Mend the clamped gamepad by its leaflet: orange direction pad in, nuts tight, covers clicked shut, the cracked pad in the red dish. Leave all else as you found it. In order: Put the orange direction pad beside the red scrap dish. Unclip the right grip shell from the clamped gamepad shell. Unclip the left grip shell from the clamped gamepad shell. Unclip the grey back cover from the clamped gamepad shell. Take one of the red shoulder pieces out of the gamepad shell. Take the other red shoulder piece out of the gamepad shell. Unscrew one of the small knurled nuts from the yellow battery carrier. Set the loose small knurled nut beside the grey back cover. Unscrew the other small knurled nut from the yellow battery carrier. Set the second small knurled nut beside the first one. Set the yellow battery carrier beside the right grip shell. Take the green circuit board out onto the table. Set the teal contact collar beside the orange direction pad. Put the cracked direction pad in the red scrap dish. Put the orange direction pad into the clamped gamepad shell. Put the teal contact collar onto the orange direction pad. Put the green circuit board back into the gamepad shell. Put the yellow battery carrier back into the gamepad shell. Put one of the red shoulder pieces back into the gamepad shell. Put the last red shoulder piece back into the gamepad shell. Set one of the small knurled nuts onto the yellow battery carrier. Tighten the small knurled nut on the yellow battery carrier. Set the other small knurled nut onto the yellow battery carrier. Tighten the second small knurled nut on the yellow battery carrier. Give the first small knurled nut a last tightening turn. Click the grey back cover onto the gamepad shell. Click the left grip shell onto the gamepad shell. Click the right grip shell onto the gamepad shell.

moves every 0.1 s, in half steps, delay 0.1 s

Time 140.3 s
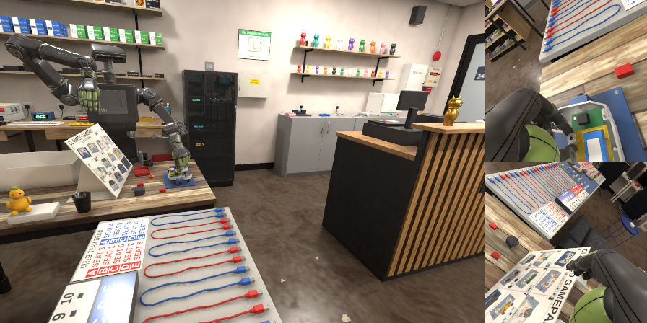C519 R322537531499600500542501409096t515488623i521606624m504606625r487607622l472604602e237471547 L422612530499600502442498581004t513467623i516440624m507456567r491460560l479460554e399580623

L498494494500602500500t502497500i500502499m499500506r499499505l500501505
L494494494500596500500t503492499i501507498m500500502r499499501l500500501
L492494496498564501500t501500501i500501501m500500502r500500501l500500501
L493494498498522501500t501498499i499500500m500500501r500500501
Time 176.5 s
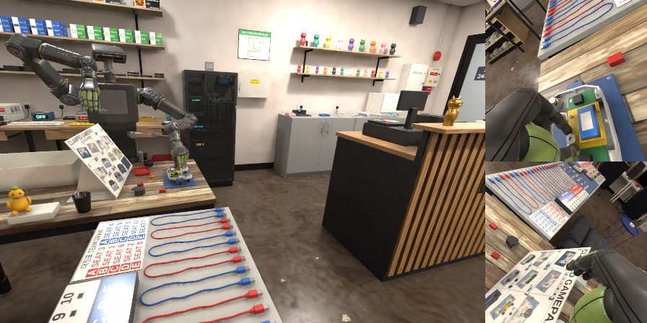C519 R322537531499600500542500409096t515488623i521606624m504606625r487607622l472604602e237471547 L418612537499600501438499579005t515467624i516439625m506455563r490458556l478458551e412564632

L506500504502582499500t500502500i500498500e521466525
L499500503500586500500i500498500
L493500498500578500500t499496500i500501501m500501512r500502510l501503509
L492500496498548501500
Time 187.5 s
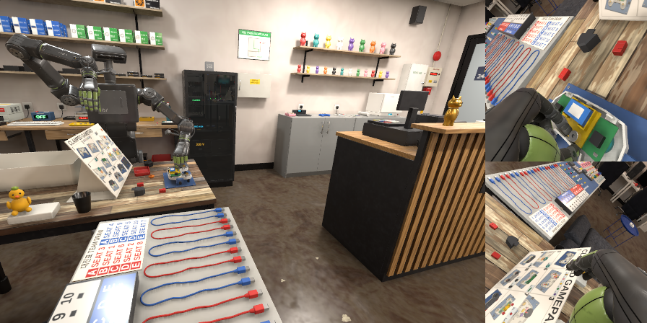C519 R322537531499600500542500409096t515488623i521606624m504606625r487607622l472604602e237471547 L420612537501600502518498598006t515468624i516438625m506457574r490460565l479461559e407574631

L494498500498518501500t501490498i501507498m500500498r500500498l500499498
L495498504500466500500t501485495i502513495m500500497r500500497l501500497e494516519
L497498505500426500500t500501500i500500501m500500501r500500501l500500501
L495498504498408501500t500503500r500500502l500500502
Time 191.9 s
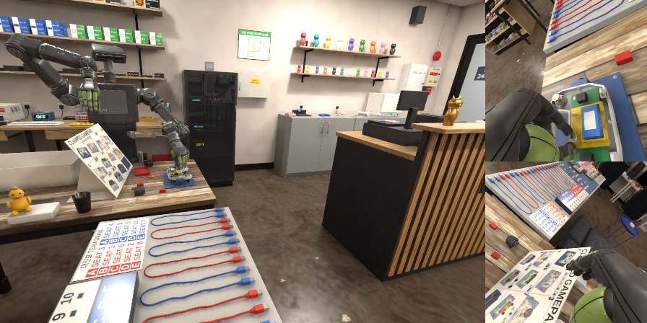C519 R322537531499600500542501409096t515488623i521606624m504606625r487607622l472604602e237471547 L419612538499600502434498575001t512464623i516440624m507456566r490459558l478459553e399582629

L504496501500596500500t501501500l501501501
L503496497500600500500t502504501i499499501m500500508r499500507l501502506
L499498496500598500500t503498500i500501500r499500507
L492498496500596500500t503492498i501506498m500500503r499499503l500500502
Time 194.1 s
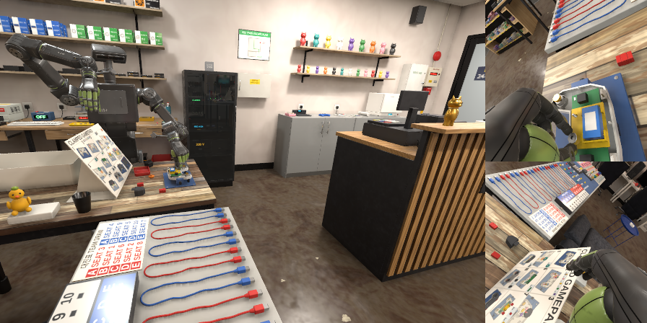C519 R322537531499600500542500409096t515488623i521606624m504606625r487607622l472604602e237471547 L419612538499600501430498572003t512465623i516439624m507456567r490460559l478461554e397584628

L504498501500582500500t501499500
L504498499500598500500
L503498497500600500500t503504502i499497501m499500507r500500507l501500506
L497498497500600500500t503499501i500501500
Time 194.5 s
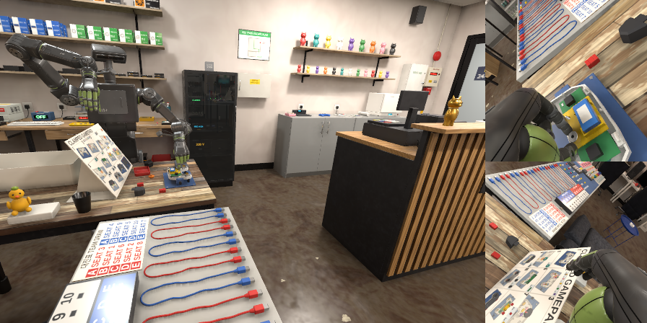C519 R322537531499600500542500409096t515488623i521606624m504606625r487607622l472604602e237471547 L420612538500600502474498597002t513465623i516439624m507456567r490460559l478461554e404578633

L492496496500594500500t502493498i500507498m500500502r500499502l501499502
L491498499500560500500t502486496i502512496m500500497r500500497l501500497
L494498500500514500500t501488496i502512496m500500497r500500497l501500497
L495496504500462500500t502488496m500500497r500500497l500500498
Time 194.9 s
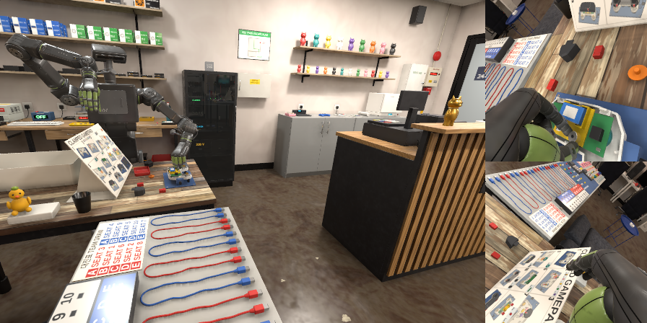C519 R322537531499600500542501409096t515488623i521606624m504606625r487607622l472604602e237471547 L419612537501600501535498594000t515463623i516441624m506456571r490460563l479460557e407572628

L496496506498424501500m500500497r500500497l500500498e491526537
L493496504498406501500m500500497l500500498
L493496504498400501500i501511496m500500497r500499497l500499498
L492496503497398499500m500500497l500499498
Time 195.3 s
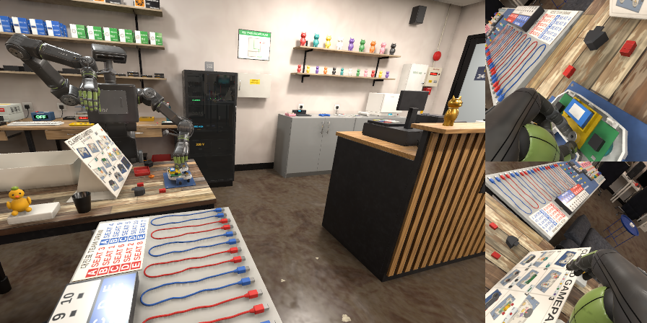C519 R322537531499600500542500409096t515488623i521606624m504606625r487607622l472604602e237471547 L419612537500600502491498600000t514462623i516441624m506456567r491460559l479461554e405576633

L494496500497398499500t503491497i501510497
L496494499497428499500t502496499i501504499m500500501r500501500l500501500
L498494501499474498500t500501500i500499500r500501501l500501501
L502496499499530498500t501502500i500497500
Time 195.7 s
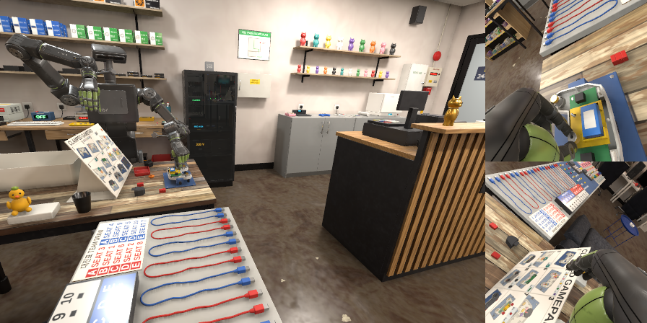C519 R322537531499600500542500409096t515488623i521606624m504606625r487607622l472604602e237471547 L419612538499600502432498573000t513463623i516441624m507456565r491459557l479460552e399582629

L504498499500574500500r500500501
L504498501500594500500
L503496497500598500500t501503501i499498501m500500506r500500505l501500504
L499498496500600500500t502499500i500500501m500500508r499500507l501500506
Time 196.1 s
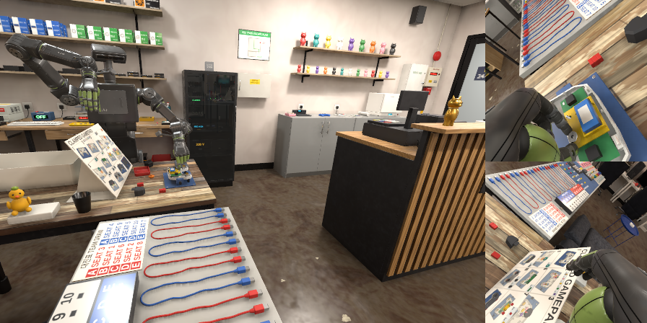C519 R322537531499600500542500409096t515488623i521606624m504606625r487607622l472604602e237471547 L419612538500600502469498595003t514465623i516439624m507456566r491460559l478461553e404578633

L494498496500600500500t502493498i501505498m500500504r499499504l500500503
L491498499500572500500t502488497i502510497m500500497r499499498l500499498
Lt501487496i501511496m500500497r500500497l501500497
L492496503498478501500i501510497m500500497r500500497l501499498
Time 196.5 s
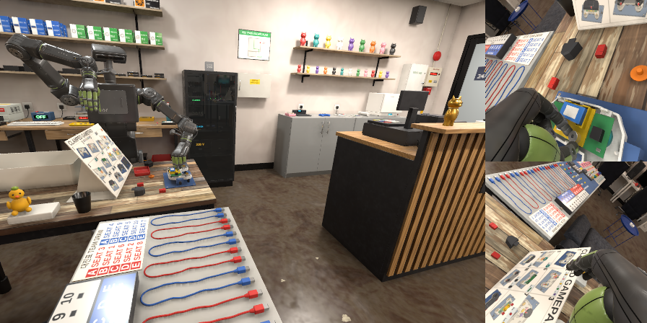C519 R322537531499600500542501409096t515488623i521606624m504606625r487607622l472604602e237471547 L420612537501600502534498594000t515463623i516441624m507456571r490460563l479460557e407571628

L493496504498432501500t502488496m500500497r500499497l500499498e493524536
L493496504498408501500t503488496r500499497l500500498e486530534
L493496504498402501500i502510497m500500497l500500498e480532517
L494496502497398499500t505489496i502511496m500500497r500499497l500499498
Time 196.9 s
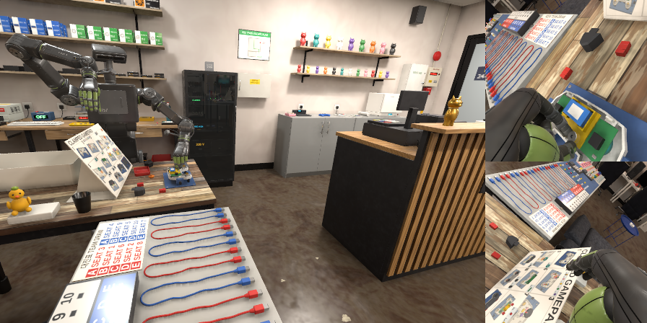C519 R322537531499600500542500409096t515488623i521606624m504606625r487607622l472604602e237471547 L419612537500600502496498600000t513462623i516441624m507456567r490459559l479459554e406575633

L494496500499396498500
L494494500497418499500t503494498i501505498m500500499r500500499l500500499
L496494501497460499500t500499500i500499500m500500502r500501502l500501501
L500496500499512498500t500502500i500497500
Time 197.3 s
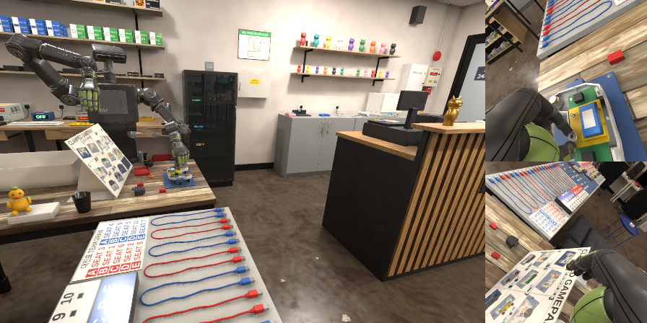C519 R322537531499600500542500409096t515488623i521606624m504606625r487607622l472604602e237471547 L419612538499600502434498575000t513462623i516441624m507456564r490458557l478459552e400581630

L504496499500562500500t500502500i499497500
L504496499500590500500
L503496497500598500500
L501498496500598500500t503503501i500497501m499500508r500500507l501501506
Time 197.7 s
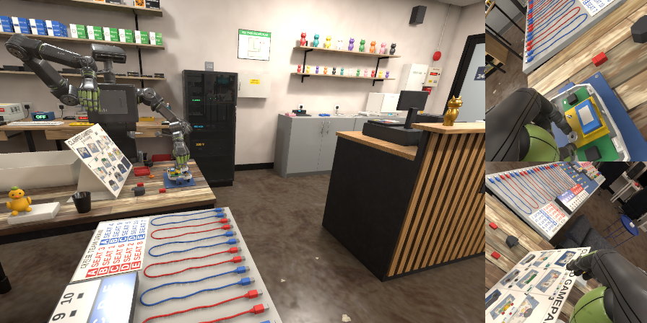C519 R322537531499600500542500409096t515488623i521606624m504606625r487607622l472604602e237471547 L419612538499600502464498593003t512464623i516438624m507456567r490459559l478460553e404578633

L495496497500598500500t503498500i500501500m499500506r500500506
L491496499498584501500t503492498i501506499m500500501r500499502l501500502
L491498499498546501500t502487496i502511497r500500497l501500498
L496496499498498501500t502488496i502510497m500500497r500500497
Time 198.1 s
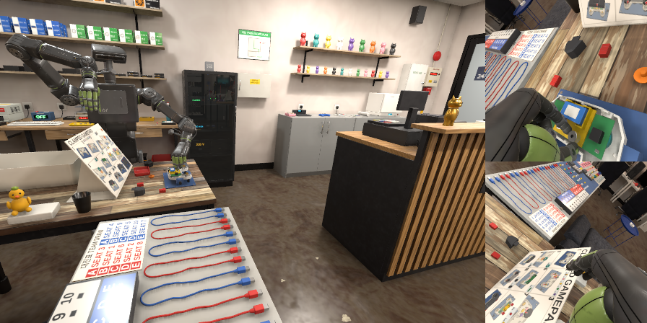C519 R322537531499600500542500409096t515488623i521606624m504606625r487607622l472604602e237471547 L419612537500600502531498595002t515464623i516439624m506456572r490459564l479461558e408571629

L495496504500448500500t502487496i501509497m500500497r500500497l500500498
L495496504499414498500m500500497r500500497l500500498e486532534
L493496504497400499500i501509497m500500497l500499498e468548519
L494496502497396499500m500500497r500499497l500499498e461548498
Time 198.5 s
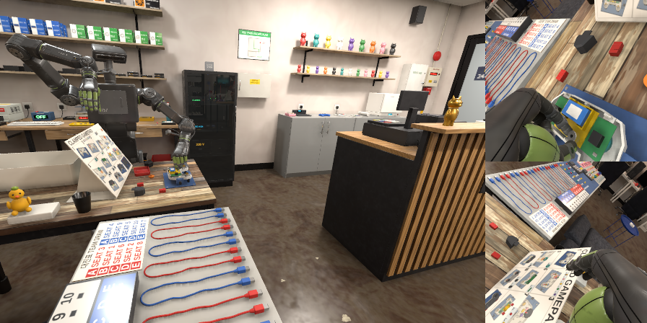C519 R322537531499600500542500409096t515488623i521606624m504606625r487607622l472604602e237471547 L419612537500600502503498600000t514462623i516440624m507456567r490459560l479460555e407574633

L496496501497394499500t505488496i502510497m500500497l500499498
L496494499497406499500t503492498i501507498m500500499r500500499
L498494501497446499500t501498500i500501500m500500501r500501501l500501501
L500496500499496498500t500501500i499498500m500500502
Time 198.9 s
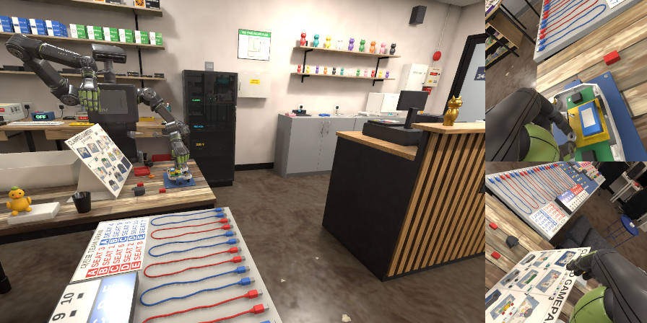C519 R322537531499600500542500409096t515488623i521606624m504606625r487607622l472604602e237471547 L419612538499600502436498577000t513462623i517440624m507456564r490459557l478459552e399583630

L504496501499548498500t501501499i500497500
L504498501500586500500i500498500
L506498498500598500500
L501496496500598500500t502503501i499498501m500500508r500500507l501501506
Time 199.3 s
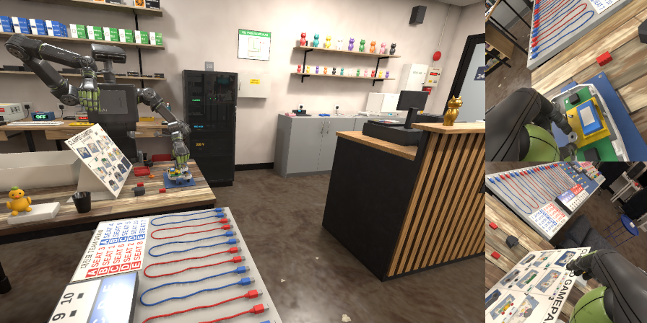C519 R322537531499600500542500409096t515488623i521606624m504606625r487607622l472604602e237471547 L419612538499600502459498591002t513464623i516438624m507456566r490460559l478460554e402580633

L496496495500600500500t502500501i499499501
L492496496500592500500t502494499i500505499m500500503r500499503l500500502
L492498501498556501500t502487497i502510497m500500497r500500497l501500497
L494498502498510501500t502487496i502511496m500500497r500500497l501500497
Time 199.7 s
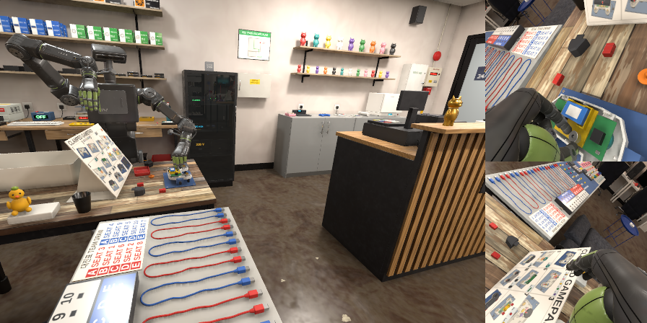C519 R322537531499600500542500409096t515488623i521606624m504606625r487607622l472604602e237471547 L419612537500600502528498596002t515464623i516438625m507457573r491460565l479461559e407572629

L494496502500458500500t502487496i501510497m500500497r499500497l501499497
L495496504500420500500i501510497m500500497r499500497l500499498e491526535
L493496504497404499500l500500498
L494496502497400499500i502511497m500500497r500499497l500500498
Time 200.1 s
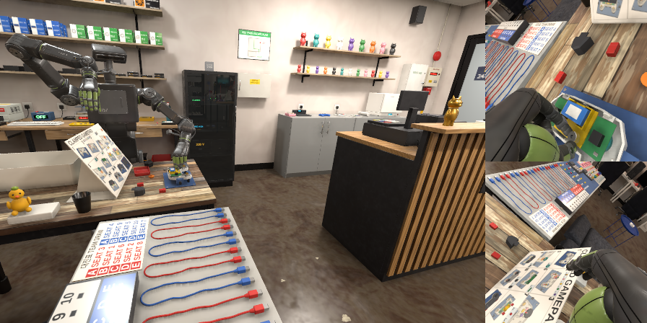C519 R322537531499600500542500409096t515488623i521606624m504606625r487607622l472604602e237471547 L419612537500600502507498600000t513462623i516441624m507456568r490459560l479460555e406574632

L494496502497398499500t505488496m500500497l500499498
L494496500497400499500t504490497i501509497l500499499
L496496499497432499500t502496499i500503499m500500501r500501500l500500501
L498496501t500501500i500499500r500501501
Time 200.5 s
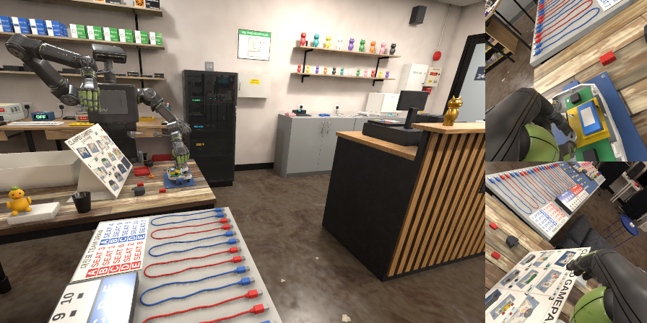C519 R322537531499600500542500409096t515488623i521606624m504606625r487607622l472604602e237471547 L419612538499600502439498579000t513462623i516441624m507456565r490459558l478460552e400581631

Lt501502500i500496500
Lm500500501r500500501
hold
Li500502500
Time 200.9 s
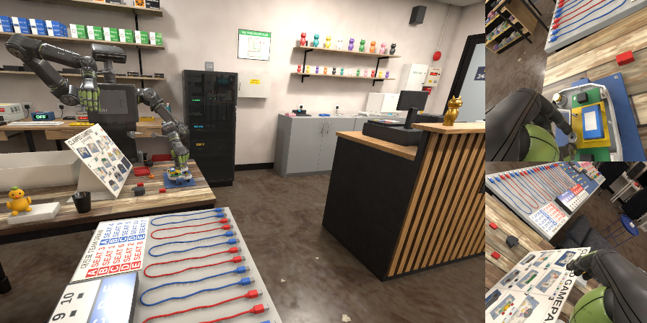C519 R322537531499600500542501409096t515488623i521606624m504606625r487607622l472604602e237471547 L419612538499600501430498572002t512464623i516438624m507456567r490460559l478460554e399582629

hold
L498496501
hold
L498494501
Lt501500499
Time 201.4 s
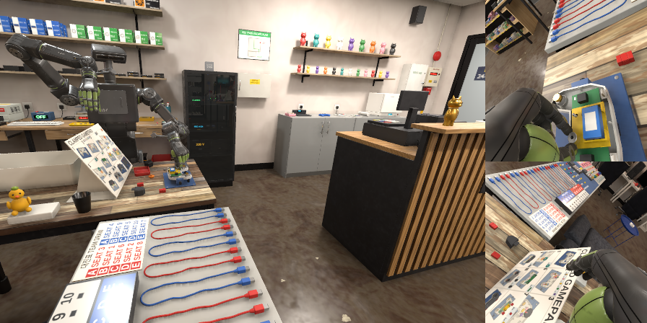C519 R322537531499600500542500409096t515488623i521606624m504606625r487607622l472604602e237471547 L419612538499600501430499572002t512465623i516439624m507457567r490460559l478460554e399582629

hold
hold
hold
L502498499502544499500
L504500499502586499500
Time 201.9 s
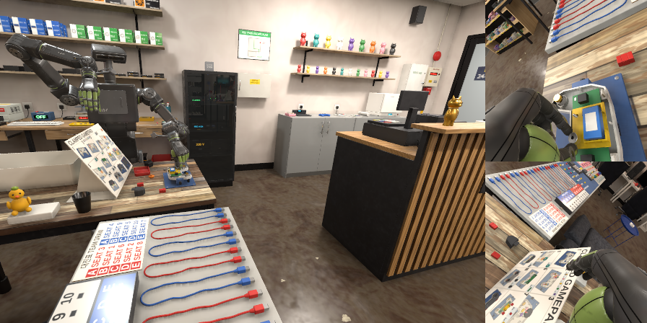C519 R322537531499600500542500409096t515488623i521606624m504606625r487607622l472604602e237471547 L419612538499600501433498574003t513465623i516439624m507457567r490460559l478460554e399582629

L504498499500600500500t500499500
L501496497501600502500t502504502i499496501m499500507r500500507l501501506
L497496497501600502500t502499500i500502499r500500506l501501505
L492496496498596501500t503494499i501507498m499500502r500499502l500500502
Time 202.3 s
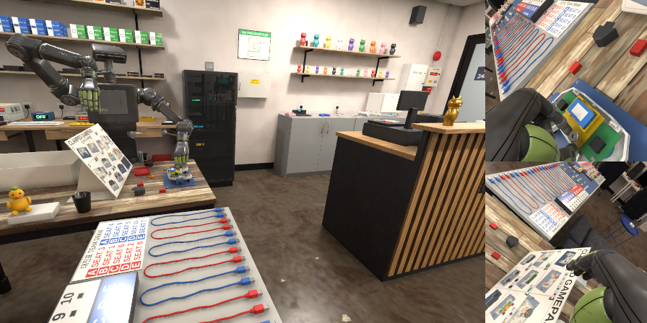C519 R322537531499600500542500409096t515488623i521606624m504606625r487607622l472604602e237471547 L420612537500600503500497600005t514467624i516438625m507457570r490460563l479461557e406575633

L493496498498562501500t502488496i502512496m500500497r500500497l501500497
L496496501500520500500t502488496i502512496r500500497l501500497
L495496504500468500500t501489496m500500497r500500497l501499498
L494496506500426500500m500500497r500500497l500499498e491524537
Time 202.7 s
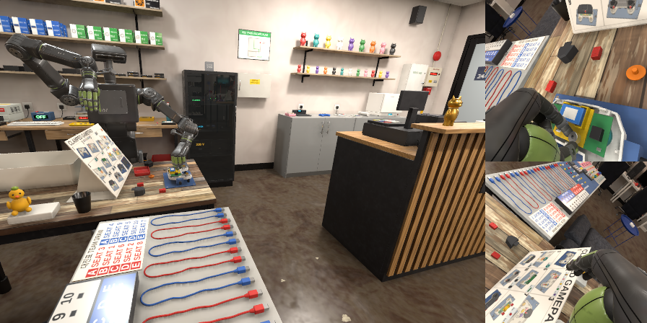C519 R322537531499600500542501409096t515488623i521606624m504606625r487607622l472604602e237471547 L419612536500600502532498595000t515464623i516442624m506457569r490460562l479461556e408571628

L494496506497406499500i501510497m500500497l500500498
L495496504497400499500t504490497m500500497r500499497l500500498
L494496502498398501500i502511496m500500497l500499498
L494496502498398501500t504491498i502511497l500500499
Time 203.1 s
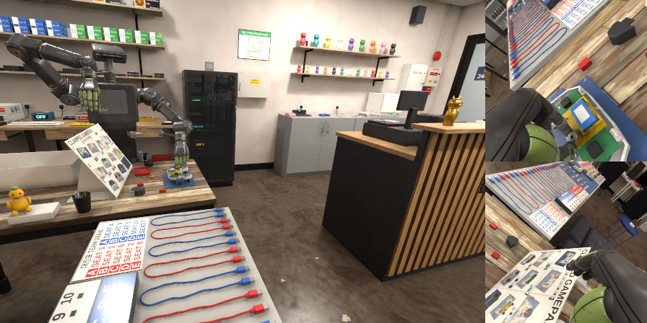C519 R322537531499600500542500409096t515488623i521606624m504606625r487607622l472604602e237471547 L419612538499600502466498594000t514463622i516441624m506457566r490459558l479460553e405576634

L494496502499426498500t501496499i500505499m500499500r500501500
L496496501t499500500i500499500m500500502r500501501l500501501
L500498500499524498500t500502500i500497500
L504498501500570500500
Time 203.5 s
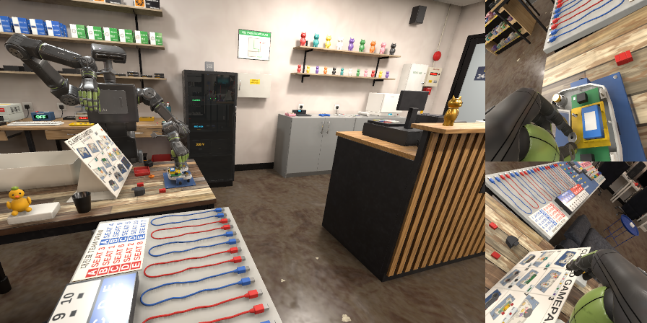C519 R322537531499600500542501409096t515488623i521606624m504606625r487607622l472604602e237471547 L419612538499600502433498574001t513464623i516440625m506456565r491460558l478461553e400581629

L506498500500594500500i500499500
L503496497500598500500t501502500i499498501m500500503r500500503l501500502
L499496496500598500500t502499500i500501500m500500508r500500507l501500506
L494496496500598500500t502493498i500506498m500500505r499500504l500500504
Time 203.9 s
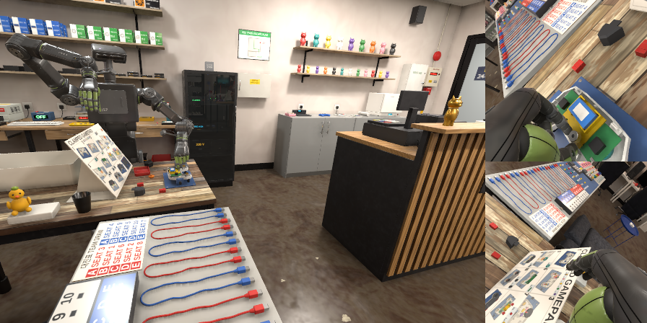C519 R322537531499600500542500409096t515488623i521606624m504606625r487607622l472604602e237471547 L420612537500600502494498600004t514466623i516438625m506457568r491460560l479461554e406574633

L491496499498576501500t502490498i501509497m500499499r499499499l500499499
L491496499498536501500t502489497i502511496m500500497r500500497l501500497
L494496502500486500500t502489497m500500497r500500497l501499498
L493496504500440500500t503488496i502510497m500500497r500499497l501499498
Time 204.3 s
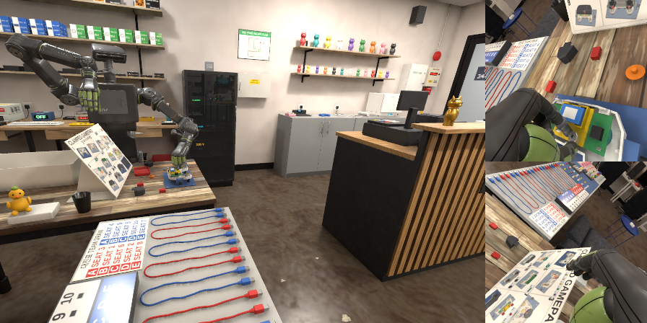C519 R322537531499600500542501409096t515488623i521606624m504606625r487607622l472604602e237471547 L419612536500600501535499594000t514463623i516442624m507456569r490459561l479461555e408570628

L493496504498412501500m500500497r500499497l500500498e491528537
L493496504497404499500m500500497l500500498e482534521
L492496503497400499500i501511496m500500497r500499497l500500498
L492496501498396501500i501512496m500500497
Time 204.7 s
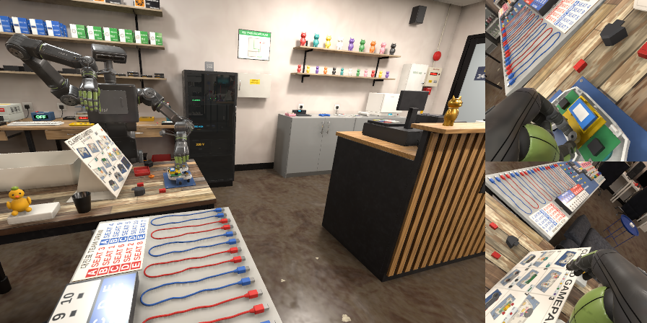C519 R322537532499600500542500409096t515488623i521606624m504606625r487607622l472604602e237471547 L419612538500600502474498596000t513461623i516441624m507456566r490459558l479460553e406575634

L494496500497410499500t503493498i501507498m500500499r500500499
L496496499499450498500t501499500i501501500m500500501r500501501l500500501
L498496501499502498500t500501500i500497500m500500502
L502498499500554500500t501502500i500497500r500500501
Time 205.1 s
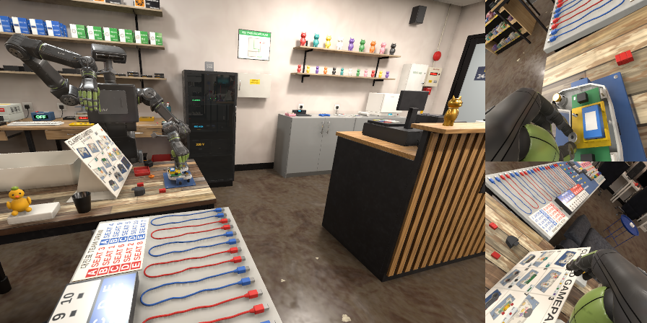C519 R322537531499600500542500409096t515488623i521606624m504606625r487607622l472604602e237471547 L419612538499600502431498573000t512463623i516441625m507456565r490459557l478460552e400581629

L504498501500588500500
L504496499500598500500
L501496496500598500500t502502501i499497501m499500508r500501508l501501507
L496496495498598501500t503497499i500503499m499500507r500501507l501501506
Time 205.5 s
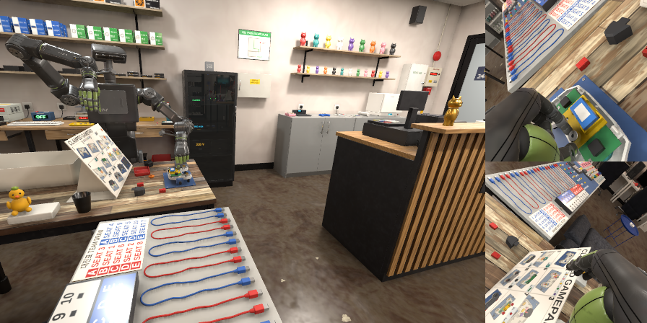C519 R322537531499600500542500409096t515488623i521606624m504606625r487607622l472604602e237471547 L420612537500600503487497599002t513465623i516438624m507456566r490459558l478460553e406575634

L492496496498588501500t502492498i500506498m500500502r500500502l500500502
L492496501497552499500t502488496i502511496m500500497r500500497l500500497
L492496501497508499500t501488496i501510497l501500497
L492496503500458500500t502488496m500500497r500500497l501499498
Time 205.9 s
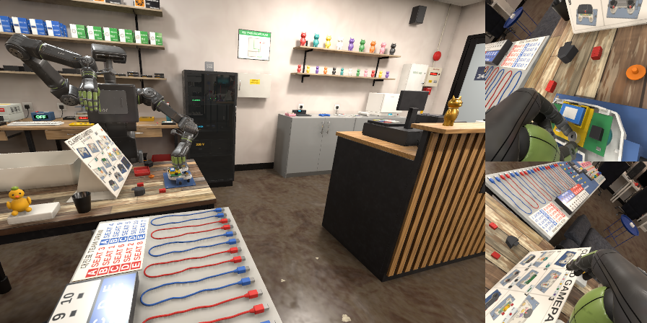C519 R322537531499600500542501409096t515488623i521606624m504606625r487607622l472604602e237471547 L419612537501600501536499593000t514463623i516441623m506457569r491460562l479461556e408570628

L493496504500422500500m500500497r500500497l501499498e489528531
L493496504498404501500t504489497m500500497l500500498e481536525
L492496503498400501500t505489497i502510497m500500497r499499497l500500498e475536508
L494496502498398501500m500500497l500500498
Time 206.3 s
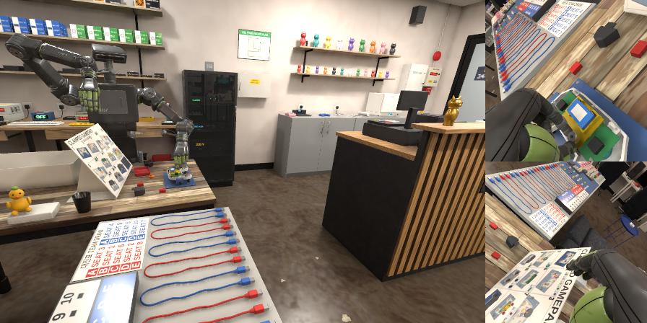C519 R322537531499600500542500409096t515488623i521606624m504606625r487607622l472604602e237471547 L419612538499600502480498598000t513462623i516441624m506457566r491460559l479460553e406575634

L494496500499400498500t504491497i501509497r500499499
L494496500499434498500t501496499i500503499m500500501r500500501l500500501
L496496501497480499500t500501500i500499500
L500496500499534498500t501502500i500497500r500501501
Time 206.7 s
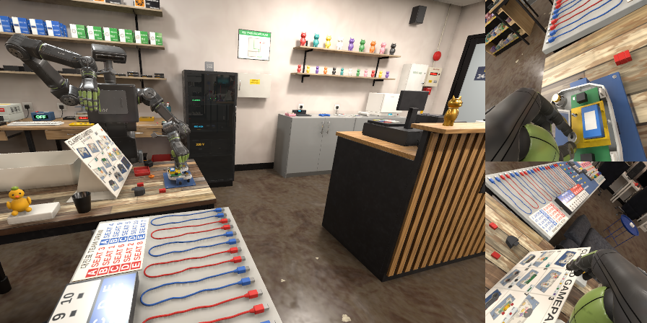C519 R322537531499600500542500409096t515488623i521606624m504606625r487607622l472604602e237471547 L419612538499600502431498573000t512463623i516441624m506457564r490459558l479460553e400581629

L504498501500576500500
L506496498500596500500
L503496497500598500500t502503501i499499501m500500509r500500507l501501506
L499496496500598500500t502500500m500500508
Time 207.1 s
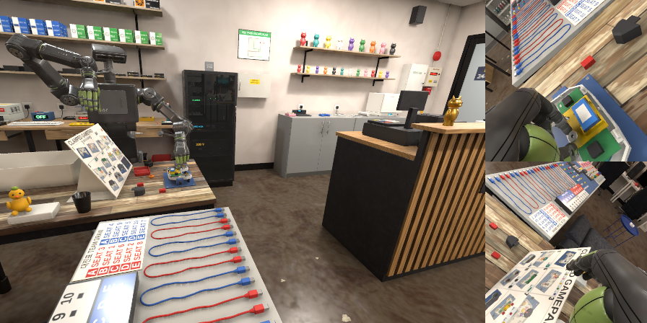C519 R322537531499600500542500409096t515488623i521606624m504606625r487607622l472604602e237471547 L420612538500600502480498598002t513464623i516438624m506457566r490460559l478460553e405576634

L492496496500596500500t503493498i501506498m500500504r500499504l500500503
L491496499498568501500t502488497i502510497m500500497r500500497l500500498
Lt502487496i502511496m500500497r500500497
L494496502500478500500t502487496m500500497r500500497l501499498
